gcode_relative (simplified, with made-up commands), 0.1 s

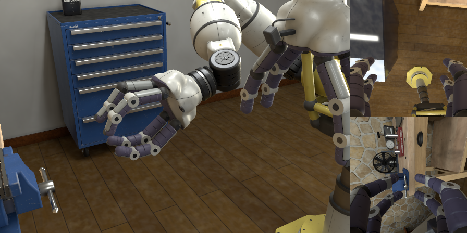R 988 -139 964, 94 -11 -32, -32 6 -95, 47, tips 29 -42 234, 29 31 235, -29 31 235, -29 -31 235. L 752 201 1069, 0 0 -100, -5 -100 0, 202, tips 29 117 235, 29 -117 235, -29 -117 235, -29 117 235. Camera 1292 567 1378, -51 -74 -44, -82 57 -1

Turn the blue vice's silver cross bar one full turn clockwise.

T1 G91 G1 X16.9 Y12.0 Z-7.2 A-0.8 B-2.8 C0.4 S33.6
T1 M100 (thumb) 0.0 3.9 0.0
T1 M100 (index) 0.0 -2.6 0.0
T1 M100 (middle) 0.0 -2.6 0.0
T1 M100 (ring) 0.0 2.4 0.0
T2 G91 G1 X-0.1 Y0.0 Z0.0
